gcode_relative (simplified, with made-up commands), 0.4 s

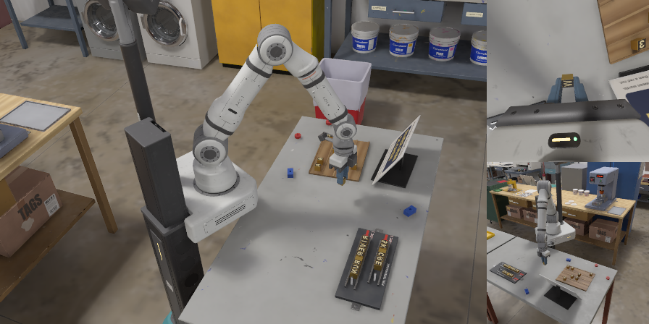R 420 -258 108, 1 1 -100, 97 23 1, 21. Base. Camera -589 -1168 1244, 44 66 -61, 79 -60 -9

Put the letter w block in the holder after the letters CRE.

G91 G1 X-54.9 Y-99.1 Z0.3 A-0.3 B-0.1 C-23.8 S11.4
